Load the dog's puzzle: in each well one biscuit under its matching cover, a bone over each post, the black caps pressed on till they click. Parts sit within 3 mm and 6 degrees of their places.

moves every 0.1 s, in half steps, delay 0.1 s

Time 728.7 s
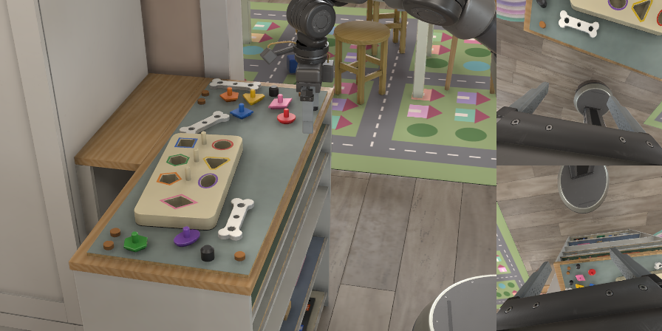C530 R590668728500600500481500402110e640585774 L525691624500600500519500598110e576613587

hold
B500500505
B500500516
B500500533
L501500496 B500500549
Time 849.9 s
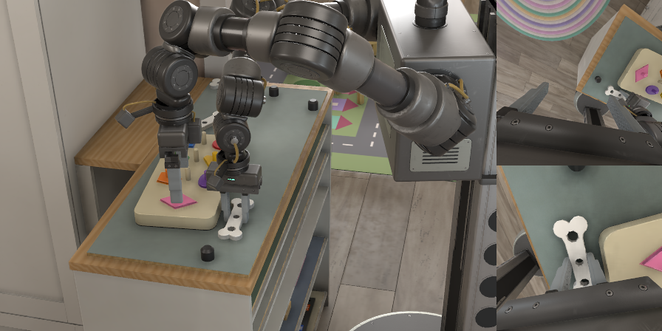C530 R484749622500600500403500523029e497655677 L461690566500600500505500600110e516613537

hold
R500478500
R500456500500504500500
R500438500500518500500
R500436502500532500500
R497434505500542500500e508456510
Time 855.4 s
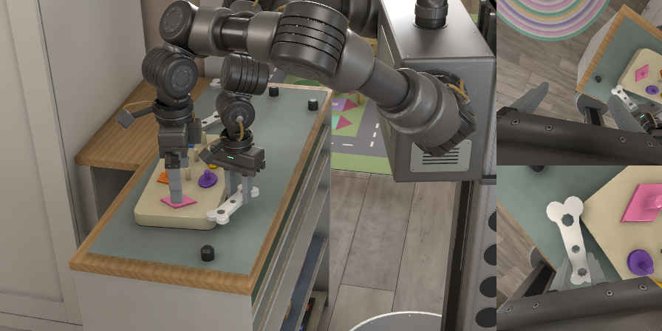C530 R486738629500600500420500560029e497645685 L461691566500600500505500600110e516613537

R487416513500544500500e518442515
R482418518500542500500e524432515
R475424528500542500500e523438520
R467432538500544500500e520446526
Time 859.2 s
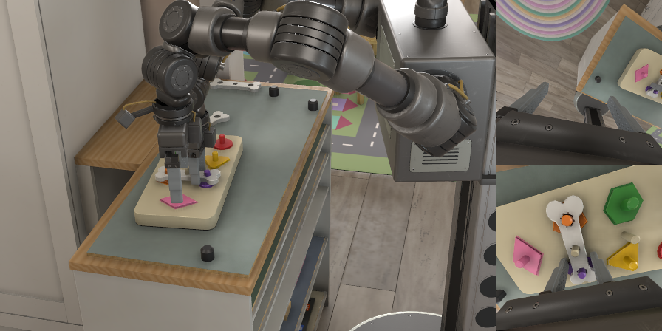C530 R464740653501600500521500598042e493649703 L461690566500600500505500600110e516613537

R500428547498482502500
R504454593500468500500e517450584
R503476624500460500500
R503490633500456500500
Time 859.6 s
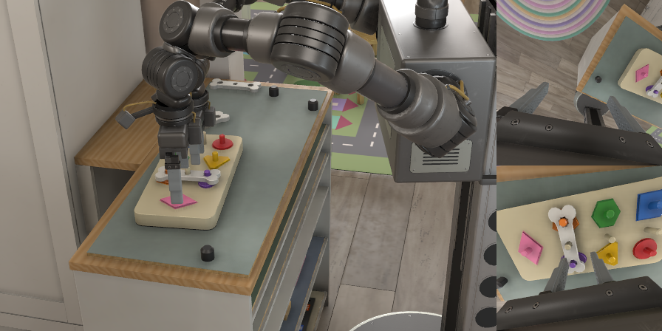C530 R464729661500600500511500599042e495640711 L461691566500600500505500600110e516613537

R504498630500454500500
R504500628500456500500
R504504628500456498500
R504508628500456500500e536490588
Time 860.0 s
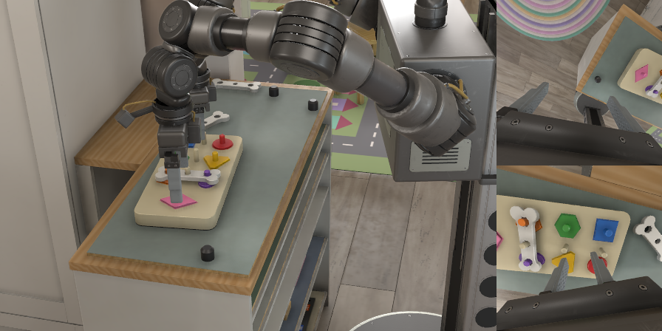C530 R464728686500600500481500598042e500636732 L461691566500600500505500600110e516613537

R503514626500456500500e537496584
R504520628502456500500e535514586
R503526624502456500500e533528585
R502536622500456500500e532540581
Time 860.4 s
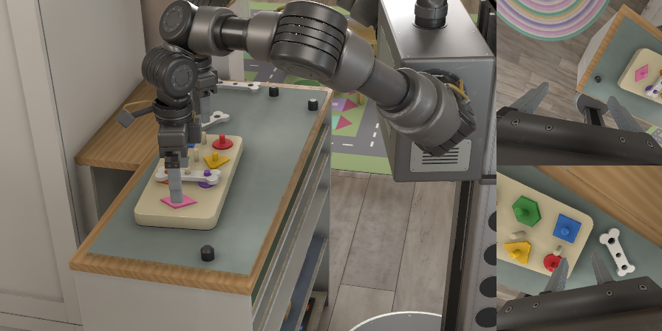C530 R465730710500600500454500589042e507636749 L461690566500600500505500600110e516613537

R504544610500462500500e528546572
R504550591500470500500
R502534555
R501518522502492500500
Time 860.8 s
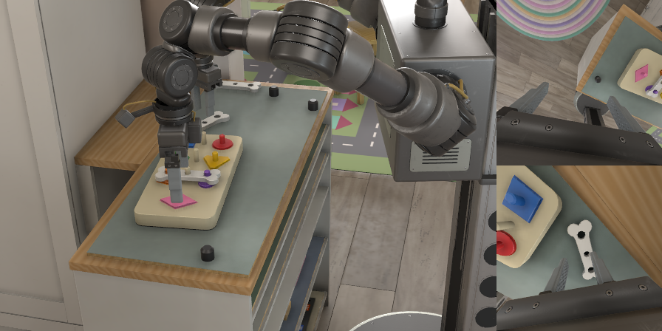C530 R465738732500600499433501574042e512644763 L461690566500600500505500600110e516613537

hold
hold
R500498500
R500512500
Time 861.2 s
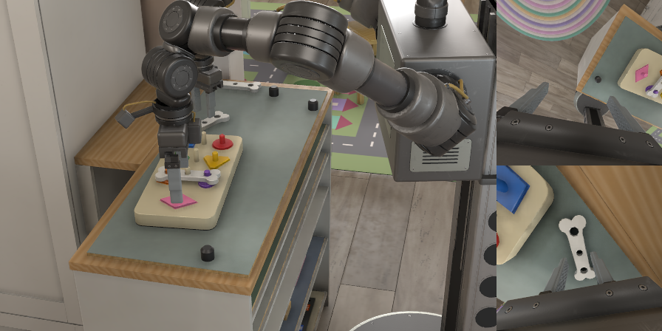C530 R465740734500600500430500572042e513645764 L461691566500600500505500600110e516613537

R500536500e493540508
R500550498
R500544500
R498524500
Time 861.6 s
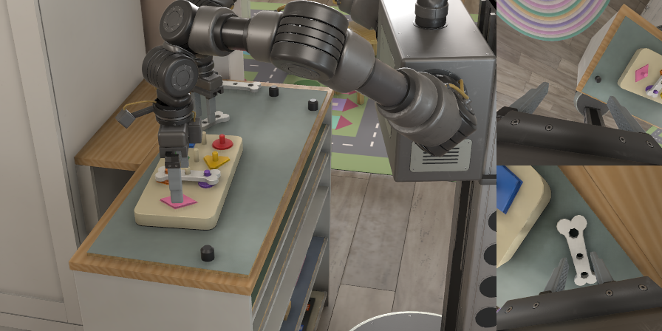C530 R466746734501600500431500572042e512651765 L461691566500600500505500600110e516613537

hold
hold
hold
hold
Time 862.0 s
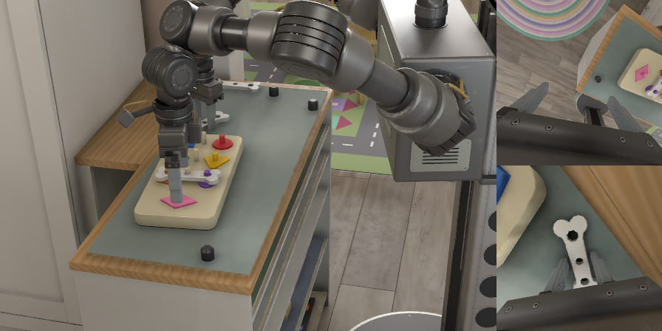C530 R465749734500600500431500572042e511653765 L461690566500600500505500600110e516613537

R500500500500500500478
hold
hold
hold
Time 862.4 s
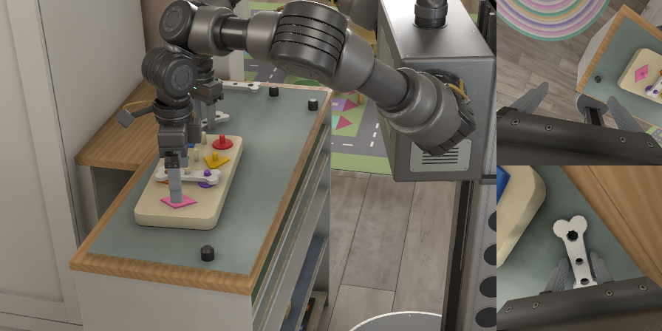C530 R465749735500600500431500572036e511653765 L461690566500600500505500600110e516613537

hold
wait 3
R500478500
R502458498500504500500
R501442485500518502500
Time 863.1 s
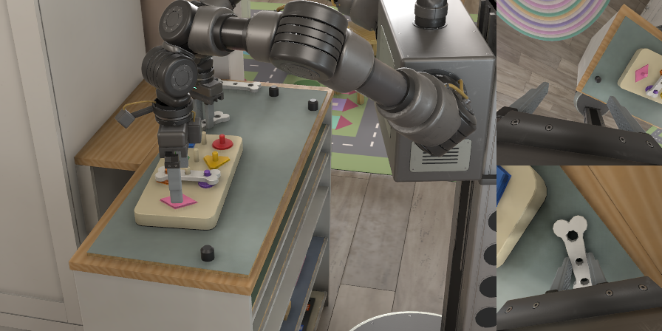C530 R465748735501600500431500572029e511652765 L461691566500600500505500600110e516613537

R501442469500532500500
R500446455500542500500
R501454447500544500500
R501462440500544500500
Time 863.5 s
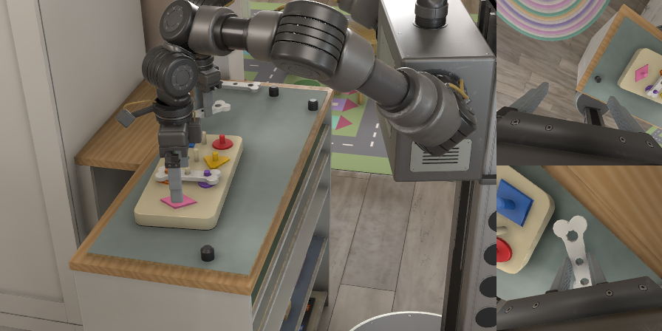C530 R465737730500600500444500583029e512647763 L461690566500600500505500600110e516613537

R501466438500544500500e486470464
R502472436500544500500e484466456
R502476434500544500500e482472455
R501482430500544500500e481486459
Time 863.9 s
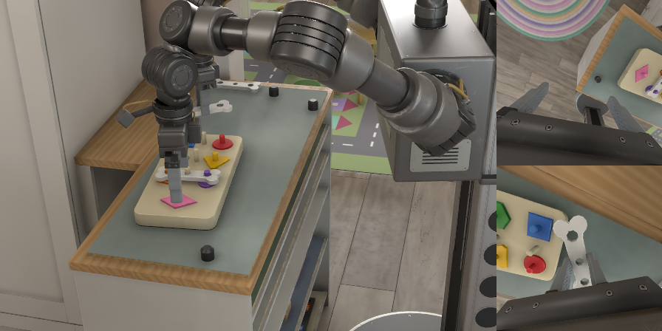C530 R466731718500600500471500596029e509642757 L461690566500600500505500600110e516613537

R501488430498544500500e478494458
R501496430498544500500e479488451
R502500434498542500500e481488449
R502508444500536500500
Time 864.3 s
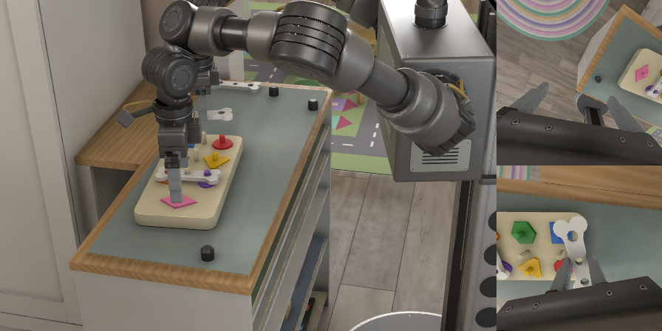C530 R466728705500600500500500600029e505639748 L461691566500600500505500600110e516613537

R501514459500528500500
R499512478500516500500
hold
hold
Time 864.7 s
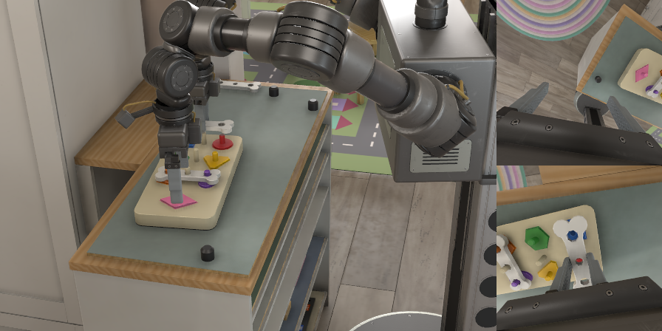C530 R466730696500600500519500598029e502640742 L461691566500600500505500600110e516613537

hold
R502498500
R502504500
R500510502
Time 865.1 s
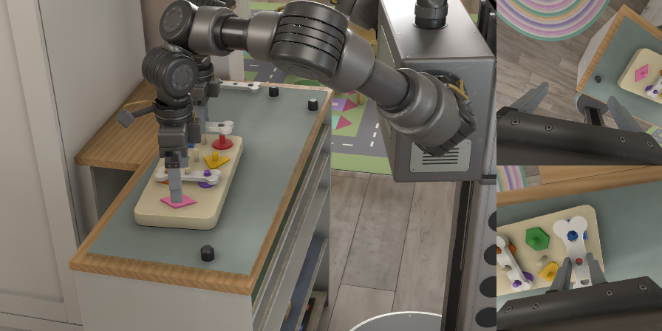C530 R466730696500600500520500598029e502640742 L461690566500600500505500600110e516613537

R500518502
R500524502
R502530500
R500534500
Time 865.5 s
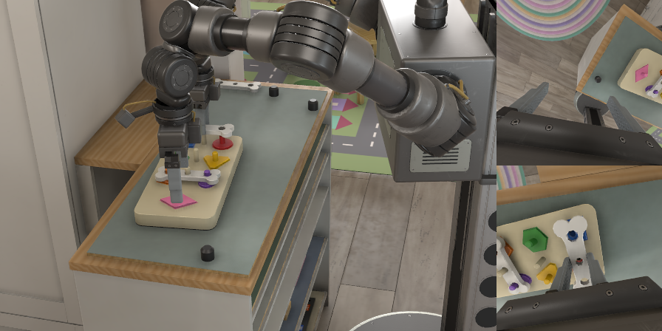C530 R466733696500600500520500598029e501642742 L461690566500600500505500600110e516613537

R500530500
R500524500
R500512500
R502506500
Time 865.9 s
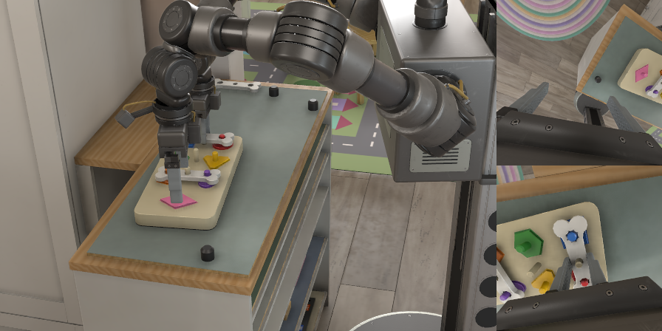C530 R466739696500600500520500598029e500646742 L461691566500600500505500600110e516613537

hold
hold
hold
R500500500500500500513
hold
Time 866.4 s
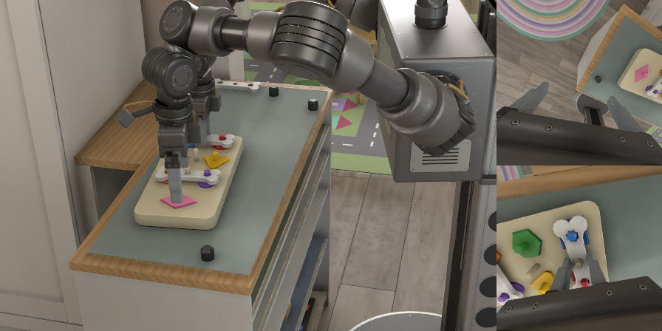C530 R466740696500600500520500598029e500646742 L461690566500600500505500600110e516613537

hold
hold
R500500500
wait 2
R500466500
R502434508
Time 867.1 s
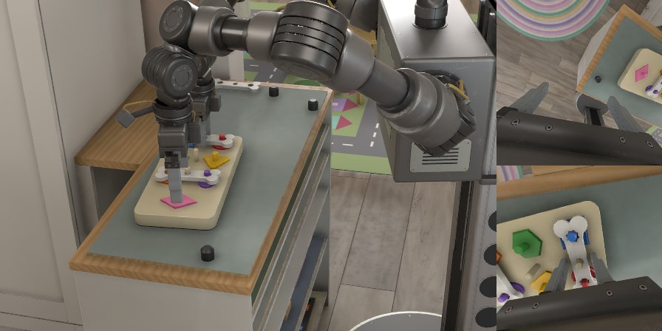C530 R466740696500600500520500598042e500646742 L461690566500600500505500600110e516613537

R509422541500502502500
R520442580501504504500e548458569
R526468609501504506500e559474591
R529484621501504506500e564486596
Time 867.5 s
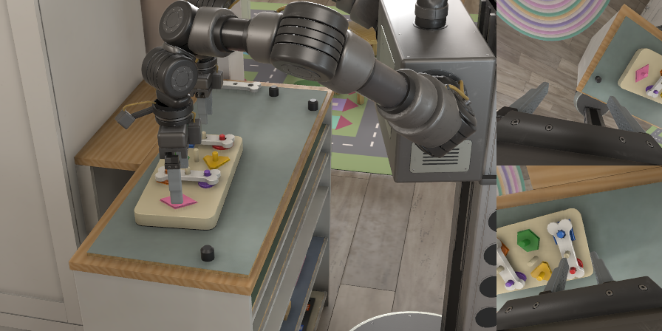C530 R468727705498600500521500598042e505639748 L461691566500600500505500600110e516613537

R529498623501502506500
R528502619501504506500
R529508621503504505500
R529510621503504505500
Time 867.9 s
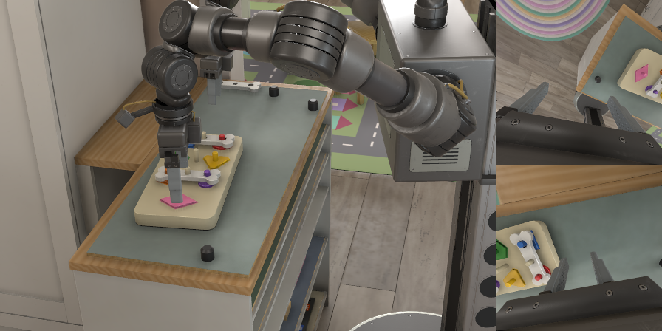C530 R474726729494600501523501597042e518638767 L461691566500600500505500600110e516613537

R529514621501502506500e576520575
R528516619501504506500
R528518619501504506500
R528522617504504507500
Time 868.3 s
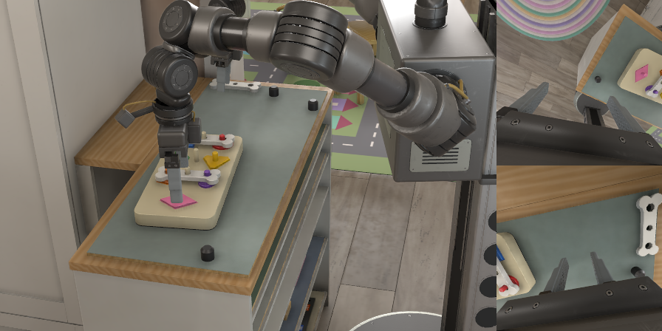C530 R479729752490599502525501597042e532642782 L461690566500600500505500600110e516613537

R528524617504504507500
R528528619503504505500
R528530617503504505500e570534540
R527532613503504505500
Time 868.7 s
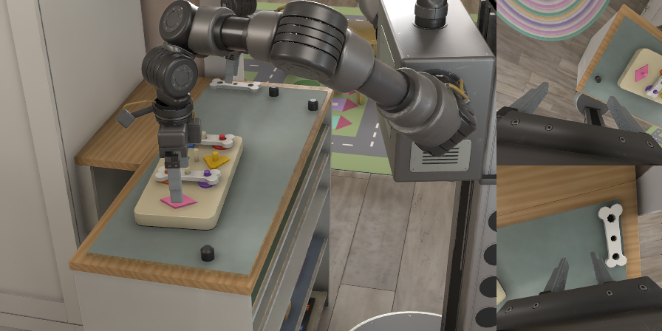C530 R484734774486599504528501596042e547650793 L461690566500600500505500600110e516613537

R523530593503502505500
R516528570501502504500e537540518
R509518539
R503508516
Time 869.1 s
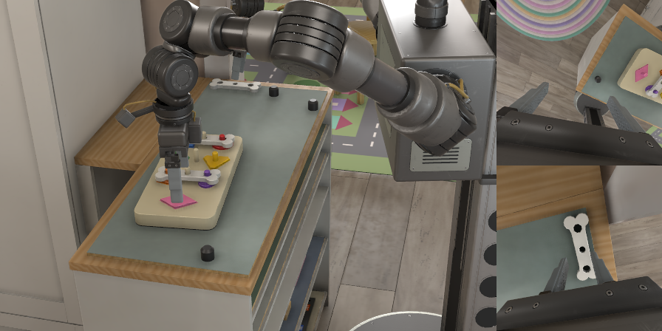C530 R488740791483598505529500596042e557657798 L461690566500600500505500600110e516613537

hold
hold
hold
hold
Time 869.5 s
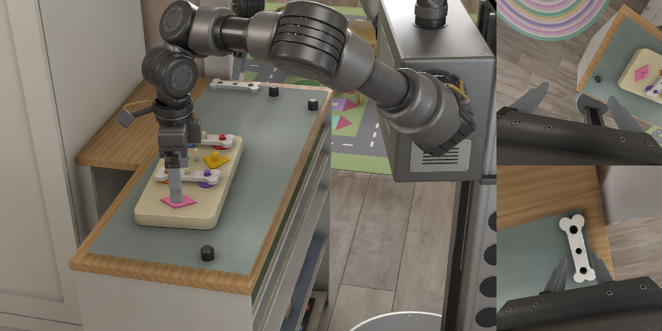C530 R488740792483598505529500596042e558658799 L461690566500600500505500600110e516613537

hold
hold
R500498498
hold
hold
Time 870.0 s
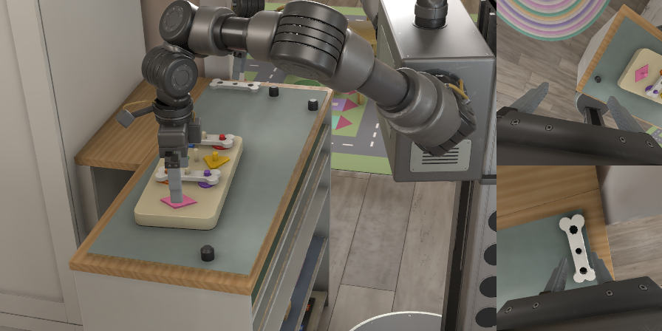C530 R488740792483598505529500596042e558658799 L461690566500600500505500600110e516613537

hold
R500526500
R500548500
R500552500e494526501
R498534502
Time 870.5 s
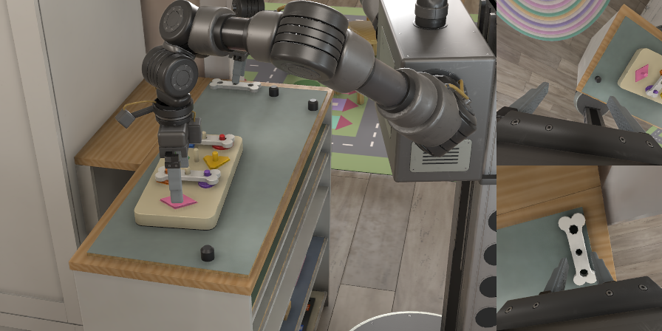C530 R488744792483598505529500596042e557660798 L461690566500600500505500600110e516613537

R500516500
hold
hold
hold
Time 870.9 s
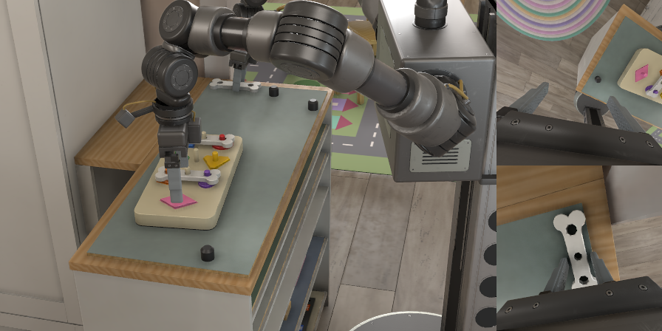C530 R488749792483598505529500596042e557662799 L461690566500600500505500600110e516613537

hold
R500500502500500500478
hold
hold
hold
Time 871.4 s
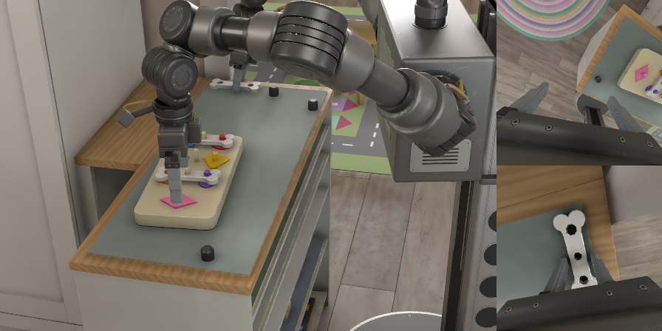C530 R488749792483598505529500596037e557662799 L461690566500600500505500600110e516613537

hold
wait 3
R500478498
R498458492
R490444455500498502500
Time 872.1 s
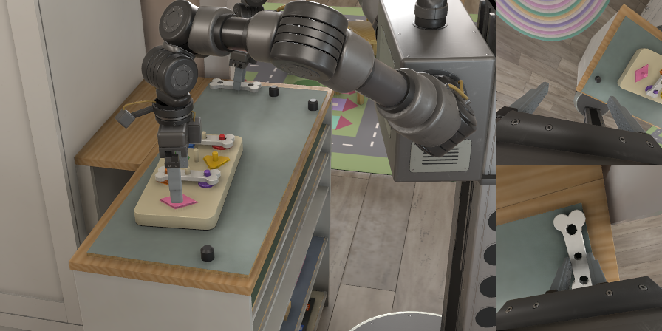C530 R488748792483598505529500596029e557662799 L461690566500600500505500600110e516613537

R483448414
R477454384502496500500
R473462379e434462470
R473468379500496498500e428460463
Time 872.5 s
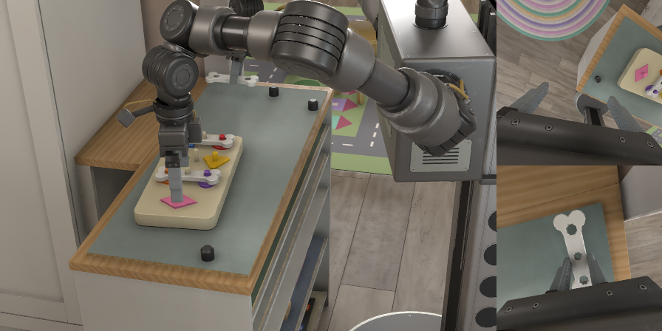C530 R486738779482598505528500596029e553658797 L461690566500600500505500600110e516613537

R475470377e425460455
R474474375498496500500e423462449
R474474373e421454440
R474478375498496500500e418448426
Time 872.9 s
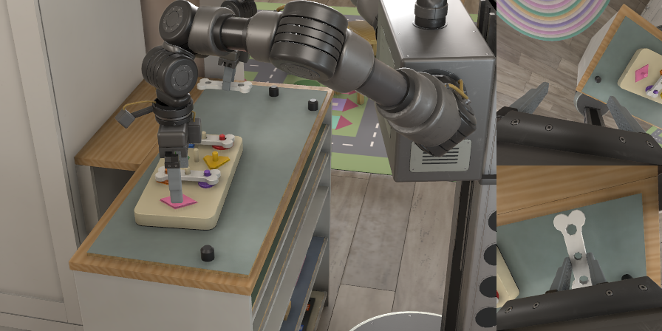C530 R481733756482598505526500596029e538650788 L461691566500600500505500600110e516613537

R475480377e421452421
R474482375500496498500
R474482375
R474484375498496500500
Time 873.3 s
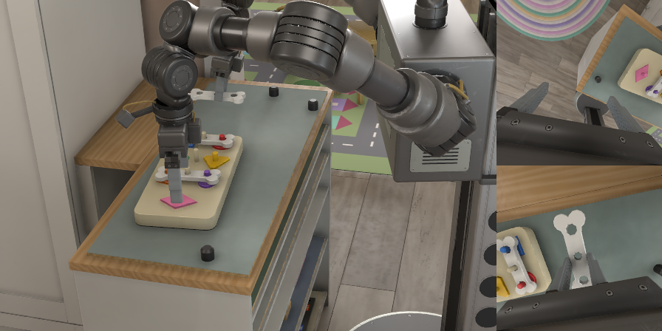C530 R476729732483598505524500597029e523641774 L461691566500600500505500600110e516613537

R474488375
R472492375498496500500e438480397
R472496373e440484388
R474500375500496500500
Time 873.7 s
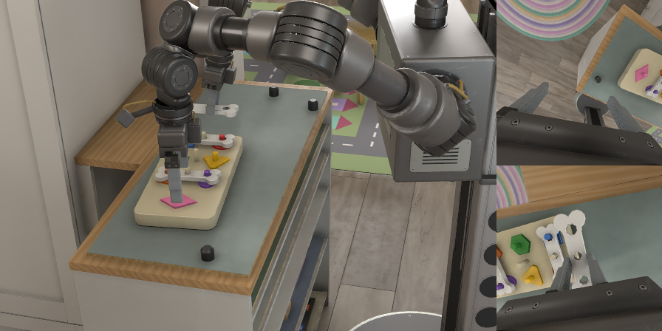C530 R471726707483598504522500597029e509638755 L461690566500600500505500600110e516613537

R474506375
R476518382
R479528394500498500500
R487524431
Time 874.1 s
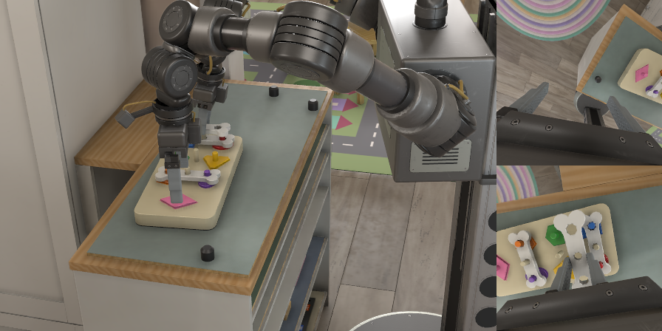C530 R466727683483598504521500598029e500638733 L461691566500600500505500600110e516613537

hold
R500500498498500502500
hold
hold
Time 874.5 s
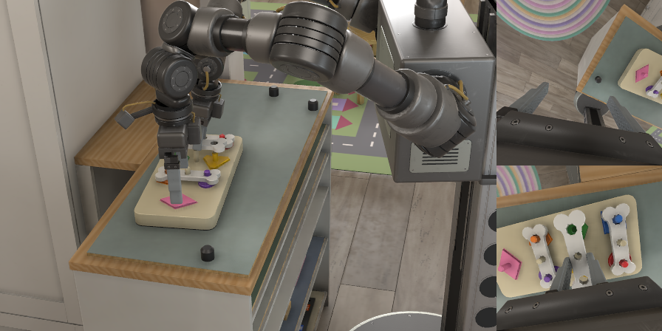C530 R464731674483598504520500598029e497640725 L461691566500600500505500600110e516613537

hold
R500506500
R500514502
R501522504
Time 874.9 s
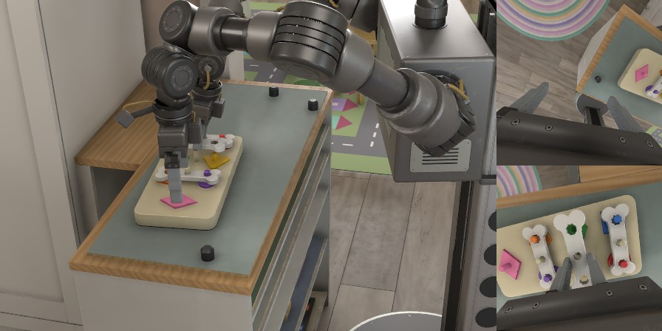C530 R464731675482598503520500598029e497641725 L461691566500600500505500600110e516613537

R500526502
R500532500
R500534500
R500528500
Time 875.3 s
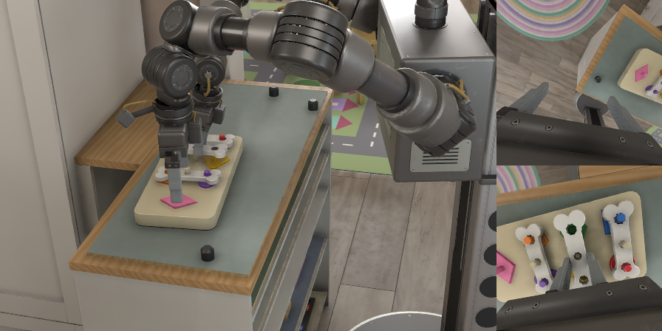C530 R464736675482598503520500598029e496644725 L461690566500600500505500600110e516613537

R500518500
R500508500
hold
hold
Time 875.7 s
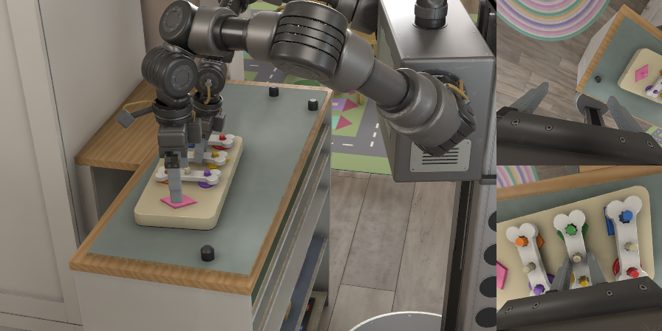C530 R464740675483598503520500598029e495647725 L461690566500600500505500600110e516613537

R500502500500500500513
hold
hold
hold
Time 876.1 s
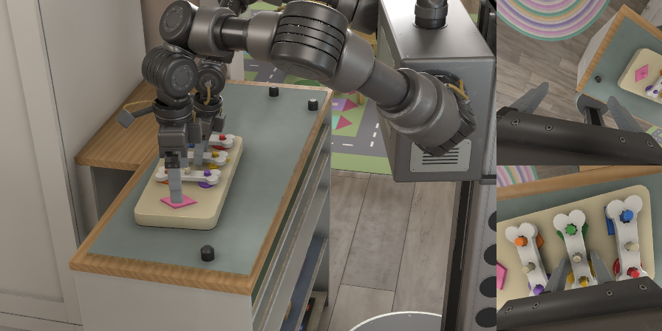C530 R464740675483598503520500598042e495647725 L461691566500600500505500600110e516613537

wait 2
R500464500e508470500
R502432508e516450509
R509422541500500498500e528442543
R522442581499500494500
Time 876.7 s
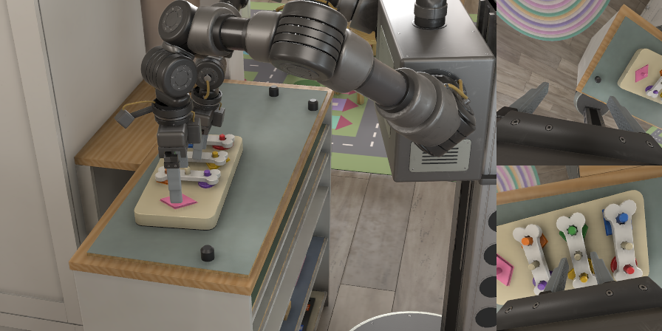C530 R464734675482598503520500598042e496642725 L461691566500600500505500600110e516613537

R527464611498502492500
R527478623498502490500
R527490623498500490500
R527496621498500490500e553500599
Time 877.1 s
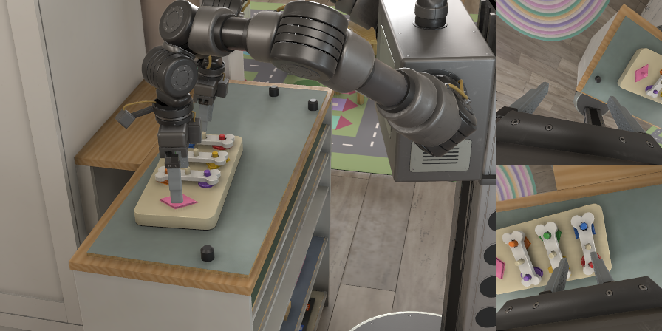C530 R468726693487599502521500598042e503637743 L461690566500600500505500600110e516613537

R529500621500500492500
R529502621500500492500
R529506621500500492500
R527508621498502492500
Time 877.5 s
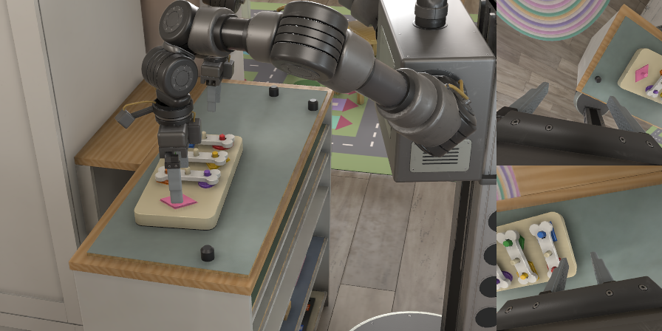C530 R473725717492600502520500598042e514638762 L461691566500600500505500600110e516613537

R527512621498502490500
R526514617498500492500e558514561
R522514602501500494500
R519512576501500496500
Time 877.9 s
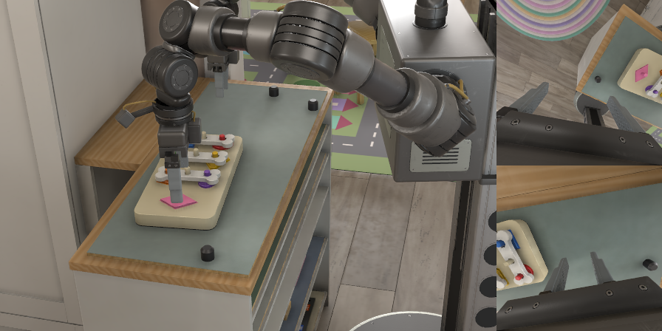C530 R478727740498600500521501598042e526642776 L461690566500600500505500600110e516613537

R511508541
hold
R498500502
hold
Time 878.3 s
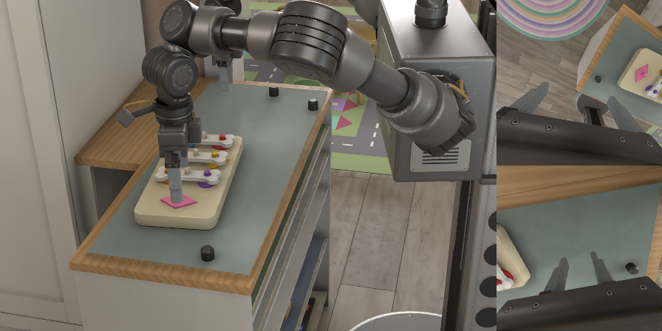C530 R481729750500600500521500598042e531643781 L461690566500600500505500600110e516613537

hold
B500500495
B500500482
B500500463
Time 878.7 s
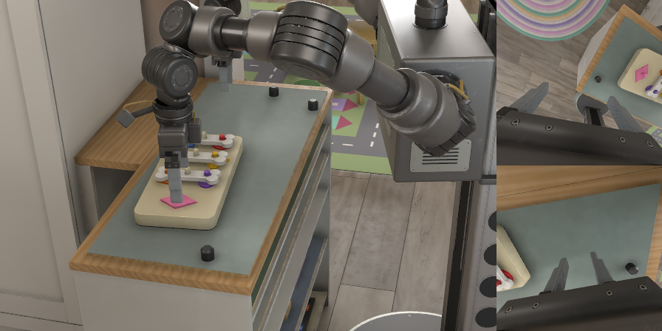C530 R481729750500600500521500598042e531643781 L461690567500600500505500600110e516613538

R503500503 L499498504 B500500447
L500498508 B500500437
B500500435
B500500441
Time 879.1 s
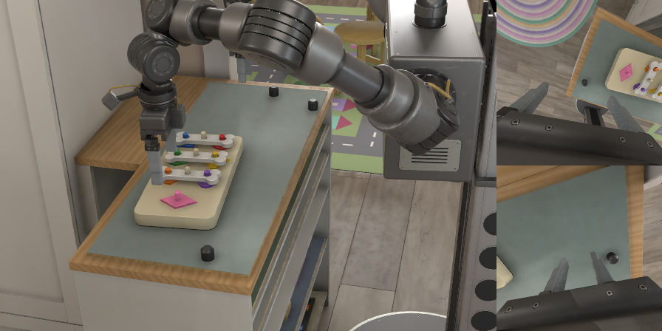C530 R496729765500600500534500594042e550643789 L452690586500600500518500598110e503613550

B500500455
B500500473
L499500494
R497498497 L499500494
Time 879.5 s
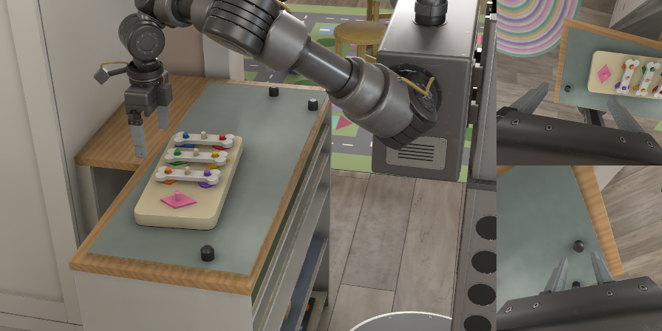C530 R514729778500600500546500589042e570643794 L446690607500600500531500595110e491613564

hold
hold
hold
hold
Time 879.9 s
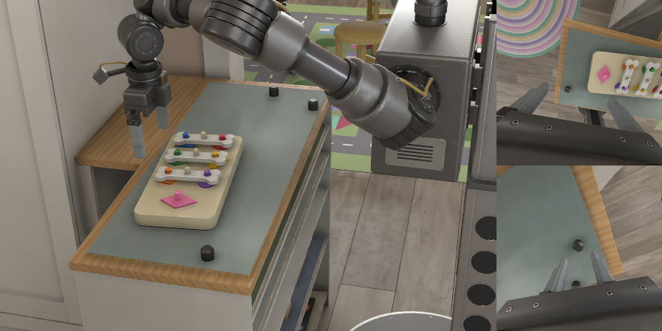C530 R514729778500600500546500589042e570643794 L445690606500600500531500595110e491613564

R498546498
R497588497
R499596496
R498566500
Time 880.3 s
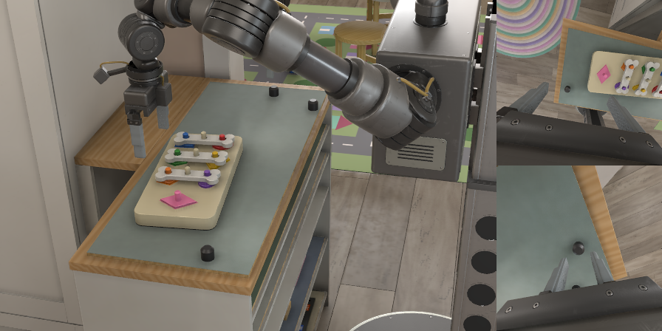C530 R514737778500600500546500589042e568647795 L446690606500600500531500595110e491613564

R500538500
R502524498
R502514498
R500506500
